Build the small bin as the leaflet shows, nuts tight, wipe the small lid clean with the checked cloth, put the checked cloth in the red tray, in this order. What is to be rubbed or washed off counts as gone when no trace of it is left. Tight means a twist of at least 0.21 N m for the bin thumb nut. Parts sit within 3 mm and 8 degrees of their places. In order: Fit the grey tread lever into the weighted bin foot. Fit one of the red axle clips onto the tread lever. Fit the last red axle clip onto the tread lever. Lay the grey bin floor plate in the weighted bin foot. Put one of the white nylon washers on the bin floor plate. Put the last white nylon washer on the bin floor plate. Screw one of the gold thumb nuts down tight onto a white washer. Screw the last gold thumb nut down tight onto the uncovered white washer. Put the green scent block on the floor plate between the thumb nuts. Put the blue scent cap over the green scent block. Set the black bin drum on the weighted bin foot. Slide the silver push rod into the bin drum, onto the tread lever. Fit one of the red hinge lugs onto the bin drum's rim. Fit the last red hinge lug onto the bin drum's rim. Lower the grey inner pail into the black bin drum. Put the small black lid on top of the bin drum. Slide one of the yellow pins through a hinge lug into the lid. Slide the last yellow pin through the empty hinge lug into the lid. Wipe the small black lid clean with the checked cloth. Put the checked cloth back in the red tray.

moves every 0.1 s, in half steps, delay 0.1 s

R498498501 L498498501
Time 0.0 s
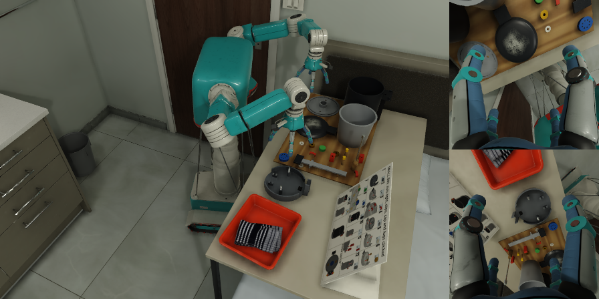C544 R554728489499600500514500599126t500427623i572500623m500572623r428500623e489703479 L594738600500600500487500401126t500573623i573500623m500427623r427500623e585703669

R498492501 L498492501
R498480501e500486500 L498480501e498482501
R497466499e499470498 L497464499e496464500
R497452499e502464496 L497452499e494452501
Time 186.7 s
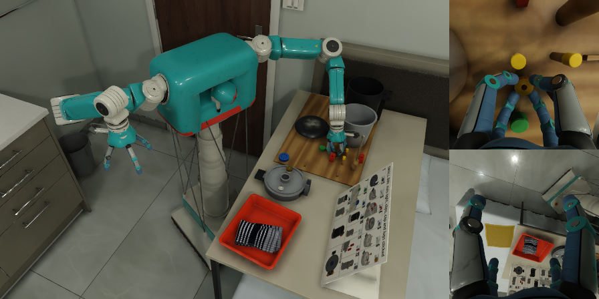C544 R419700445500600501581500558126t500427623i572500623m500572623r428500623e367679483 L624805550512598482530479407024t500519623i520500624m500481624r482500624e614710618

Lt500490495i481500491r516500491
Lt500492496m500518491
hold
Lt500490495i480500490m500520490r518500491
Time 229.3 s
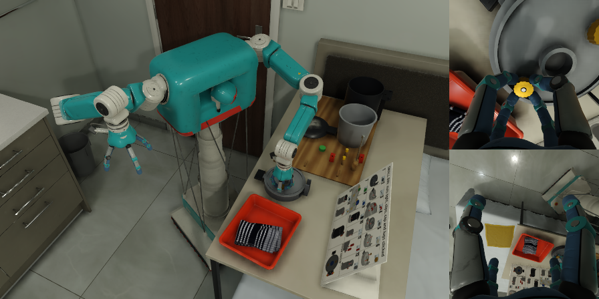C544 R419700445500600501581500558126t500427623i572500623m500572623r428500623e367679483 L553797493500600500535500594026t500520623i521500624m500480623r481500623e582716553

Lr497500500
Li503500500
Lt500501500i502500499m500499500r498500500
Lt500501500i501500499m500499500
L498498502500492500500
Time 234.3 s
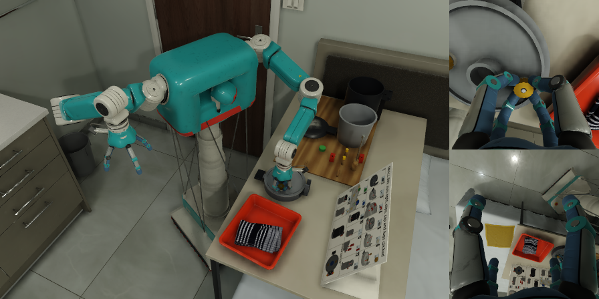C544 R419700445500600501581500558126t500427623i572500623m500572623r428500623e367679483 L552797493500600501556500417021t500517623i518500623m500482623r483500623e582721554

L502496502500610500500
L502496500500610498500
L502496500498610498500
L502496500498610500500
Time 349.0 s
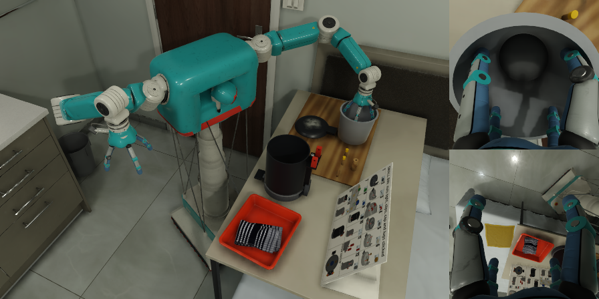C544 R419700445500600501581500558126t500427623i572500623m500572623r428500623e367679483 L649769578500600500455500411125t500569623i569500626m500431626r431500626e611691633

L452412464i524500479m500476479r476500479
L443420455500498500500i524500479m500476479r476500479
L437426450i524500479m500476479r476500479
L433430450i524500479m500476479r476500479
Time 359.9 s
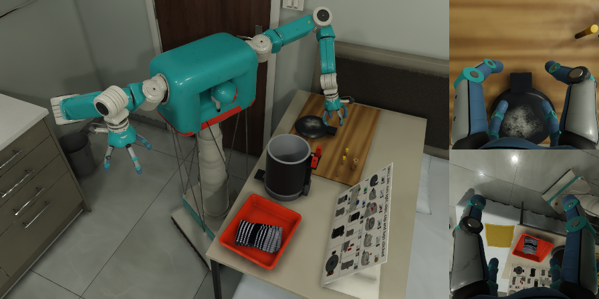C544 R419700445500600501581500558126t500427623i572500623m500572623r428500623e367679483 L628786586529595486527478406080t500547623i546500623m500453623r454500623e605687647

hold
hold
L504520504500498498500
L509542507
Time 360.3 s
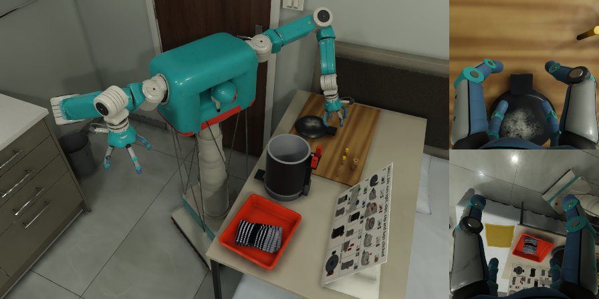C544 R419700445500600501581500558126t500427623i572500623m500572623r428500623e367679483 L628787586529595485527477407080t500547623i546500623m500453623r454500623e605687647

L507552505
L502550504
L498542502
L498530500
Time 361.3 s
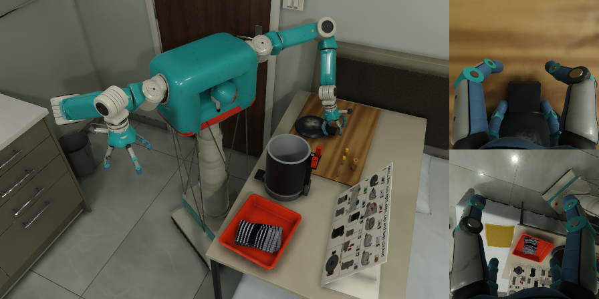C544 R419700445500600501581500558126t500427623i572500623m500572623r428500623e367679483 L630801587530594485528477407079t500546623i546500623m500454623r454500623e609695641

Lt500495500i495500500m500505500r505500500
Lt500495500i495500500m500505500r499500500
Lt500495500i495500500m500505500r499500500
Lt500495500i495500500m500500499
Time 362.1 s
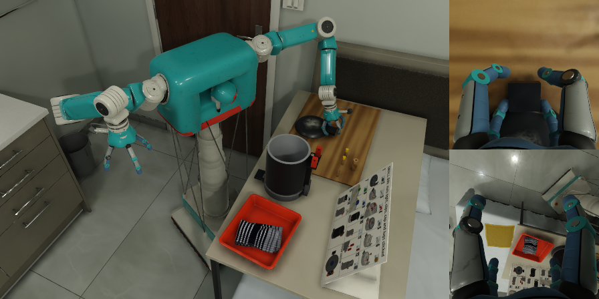C544 R419700445500600501581500558126t500427623i572500623m500572623r428500623e367679483 L630801587530594485528477407062t500533623i535500623m500458623r457500623e609696641

Lt500495500i495500500
Lt500495500i495500500
Lt500495500i495500500
Lt500495500i495500500
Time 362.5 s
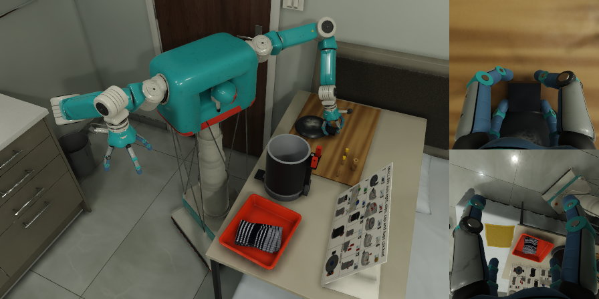C544 R419700445500600501581500558126t500427623i572500623m500572623r428500623e367679483 L630801587530594485528477407056t500527623i529500623m500458623r457500623e609696641

Lt500495500i495500500
Lt500495500i495500500
Lt500495500i495500500
Lt500495500i495500500
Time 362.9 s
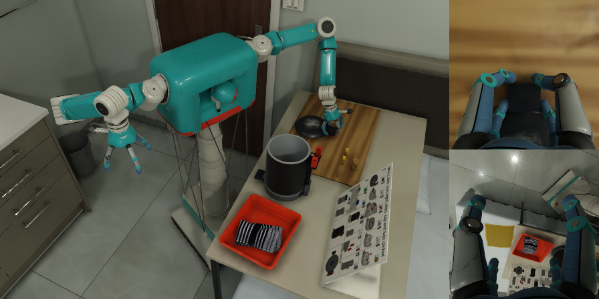C544 R419700445500600501581500558126t500427623i572500623m500572623r428500623e367679483 L630801587530594485528477407050t500521623i523500623m500458623r457500623e609696641

Lt500495500i495500500
Lt500495500i495500500
Lt500495500i495500500
Lt500500499i495500500
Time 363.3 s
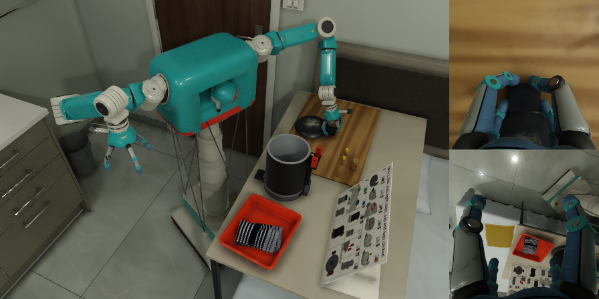C544 R419700445500600501581500558126t500427623i572500623m500572623r428500623e367679483 L630801587530594485528477407045t500516623i518500623m500458623r457500623e609696641

Lt500501499i494500500
Lt500499499i498500499
Lt500492497i491500495m500510498r510500499
hold
hold
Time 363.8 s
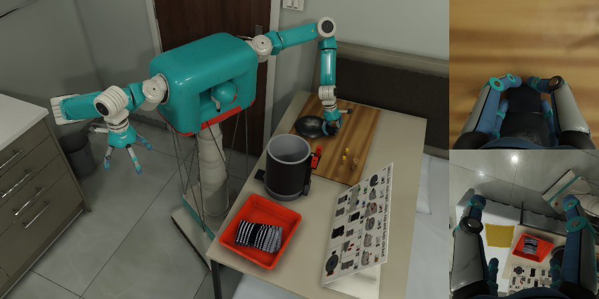C544 R419700445500600501581500558126t500427623i572500623m500572623r428500623e367679483 L630801587530594485528477407039t500512622i513500622m500460623r458500623e609696641

Lt500496498i492500496m500509498r510500498
Lt500496498i491500495m500511498r511500498
Lt500495498i490500495m500512498r513500498
Lt500494497i489500494m500513497r514500497
Lt500493497i488500494m500515497r516500497
L498494502t500493496i487500493m500516497r517500497
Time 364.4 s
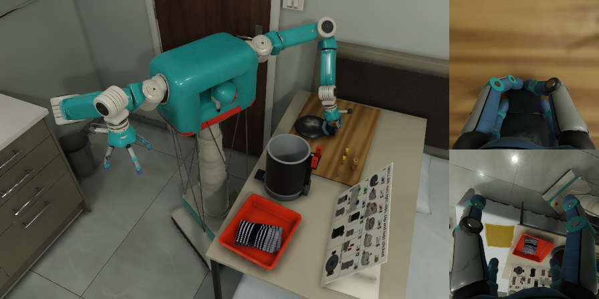C544 R419700445500600501581500558126t500427623i572500623m500572623r428500623e367679483 L630801587530594485528477407035t500509621i511500622m500461623r459500623e609696641

L498466500t500492496i486500492m500518496r518500496
L498434496t500493496m500519496r520500496
L490414477500498500500i487500492m500521494r522500494
L480408458i486500491m500522494r524500494
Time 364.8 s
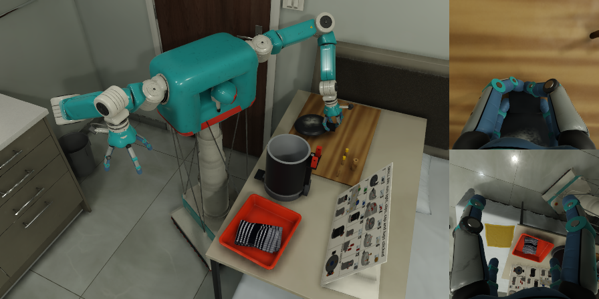C544 R419700445500600501581500558126t500427623i572500623m500572623r428500623e367679483 L629792586530594485528477407031t500506619i508500620m500461623r459500623e608692644

L473412444t500493496
L468418437t500492495i485500490m499524493r525499493
L465422431t500491494i484500489m499525492r527499492e509484467
L465426427i482500488m499526492e514486452
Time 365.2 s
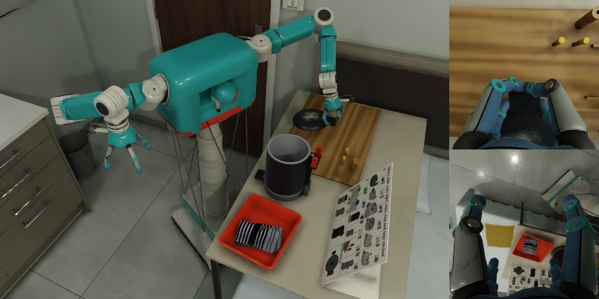C544 R419700445500600501581500558126t500427623i572500623m500572623r428500623e367679483 L623774573530594485529477407030t500506619i507500620m500462623r460500623e607687644

L465428425t500490493i482500487m499527491r529499491e513486449
L463430427t500489493i481500486m499528491r530500491e513486443
L463432425t500489492i480500485m499529489r531500489
L462432423500498500500t500488492i479500484m499531489r532500489
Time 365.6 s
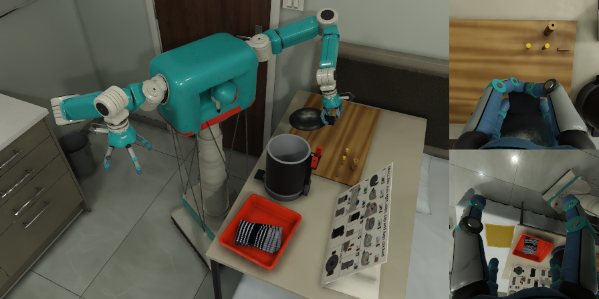C544 R419700445500600501581500558126t500427623i572500623m500572623r428500623e367679483 L615759557530594486529477407030t500505619i507500620m500462623r460500623e609683633

L460436423t500488491i478500483m499532488r533500488
L460436421t500487490i478500482m499533487r534500487
L460438421i477500481m499534486r536500486
L460438419500500502500t500486489i476500480m499535485r537500485e490474417
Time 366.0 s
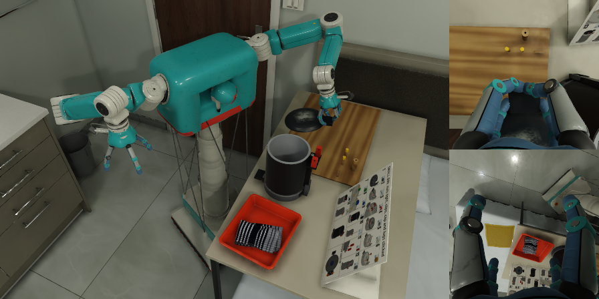C544 R419700445500600501581500558126t500427623i572500623m500572623r428500623e367679483 L607746540530594486529477407029t500505618i506500619m500462623r460500623e611680617

L460440419i476500479m499536484
L458442418t500485489i475500479m499538484r538500484
L458446418i474500478m499539483r539500483
L458450416t500484488i474500477m499540482r540500482
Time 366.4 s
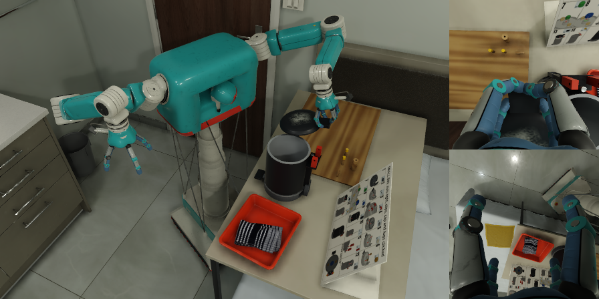C544 R419700445500600501581500558126t500427623i572500623m500572623r428500623e367679483 L599733522530594486529477407029t500504618i506500619m500462623r461500623e608675599

L455456412t500484487i473500476m499540481r541500481
L455468412500498500500t500483486i472500474m499541479r542500480
L456496414i471500473m499542478r543500479
L462526423t500482485i471500472m499543477r544500478
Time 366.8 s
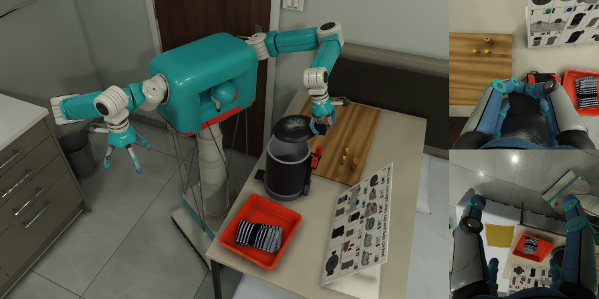C544 R419700445500600501581500558126t500427623i572500623m500572623r428500623e367679483 L589726502530594487530477408028t500504618i506500619m500462623r461500623e600673579

L475554452t500481484i470500471m499544476r545500477
L488564481i470500470m499545476r545500476
L498542496t500480483i469500469m499546475r546500475
L500512502m499546474
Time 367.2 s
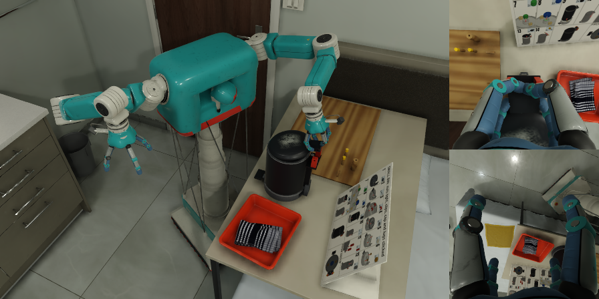C544 R419700445500600501581500558126t500427623i572500623m500572623r428500623e367679483 L585738493530594487531477408028t500504618i506500619m500462623r461500623e594679567

Lm499546474
Li469500468
hold
hold
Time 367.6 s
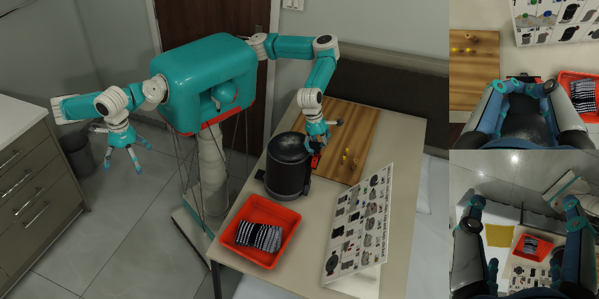C544 R419700445500600501581500558126t500427623i572500623m500572623r428500623e367679483 L585738493530594486530477408028t500504618i506500619m500462622r461500623e595680567

L498496502
L498496504
Lr546499475
Lr546499475
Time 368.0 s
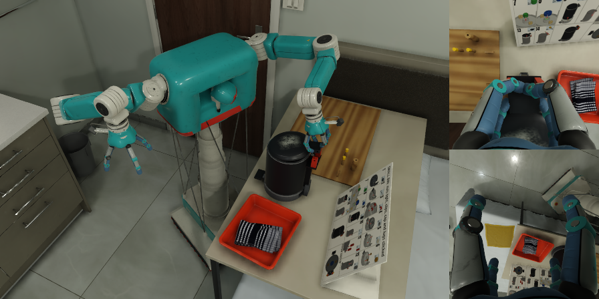C544 R419700445500600501581500558126t500427623i572500623m500572623r428500623e367679483 L585738493530594486530477408028t500504618i506500619m500462622r461500623e595680567

Lr546499475
Lr546499475
L498504500503500506500r546499475
L498518500505502512500r546499475
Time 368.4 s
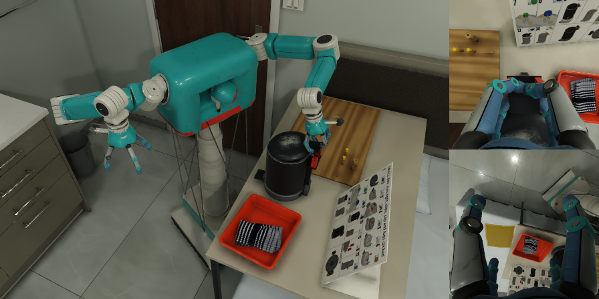C544 R419700445500600501581500558126t500427623i572500623m500572623r428500623e367679483 L585738493530594486530477408028t500504618i506500619m500462622r461500623e595680567

L498520502505502512500r546499475
Lr546499475
L498498502r546499475e498494500
Lr546499475
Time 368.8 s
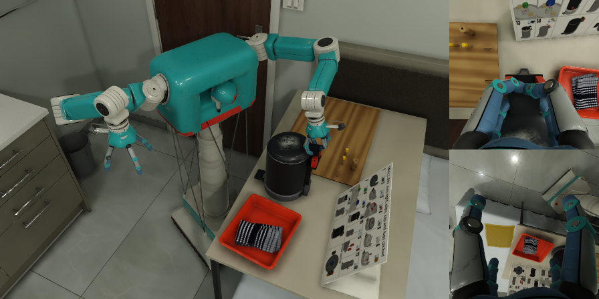C544 R419700445500600501581500558126t500427623i572500623m500572623r428500623e367679483 L585742493524596489531481407028t500504618i506500619m500462622r461500623e595682567

Lr546499475
Lr546499475
L500498502r546499475
L500500502500502502500r546499475
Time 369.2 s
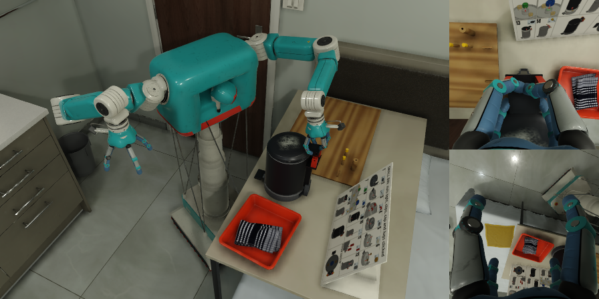C544 R419700445500600501581500558126t500427623i572500623m500572623r428500623e367679483 L585742493524596489531481407028t500504618i506500619m500462622r461500623e595681567

L498502502r546499475
L498504502r546499475
L498506502r546499475
L498506502r546499475
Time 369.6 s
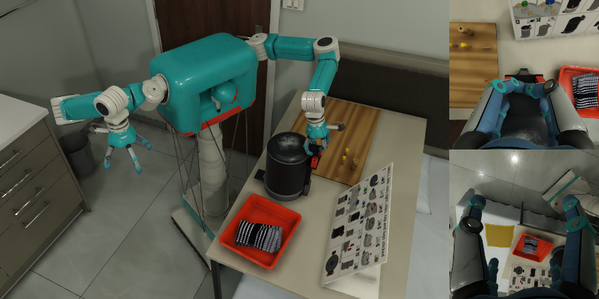C544 R419700445500600501581500558126t500427623i572500623m500572623r428500623e367679483 L585743493523597488530482406028t500504618i506500619m500462622r461500623e595682567

Lr546499474
L500500500r546499475
L500498500500500498500r546499475
Lr546499475
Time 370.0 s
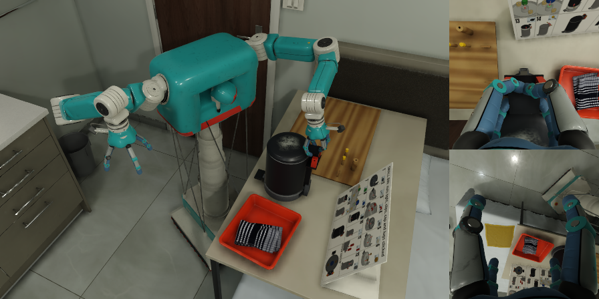C544 R419700445500600501581500558126t500427623i572500623m500572623r428500623e367679483 L585744493523597489530482406028t500504618i506500619m500462622r461500622e596683567

Lr546499475
L498500502r546499475
L498504502500502500500r546499475
L498508502502502500500r546499475
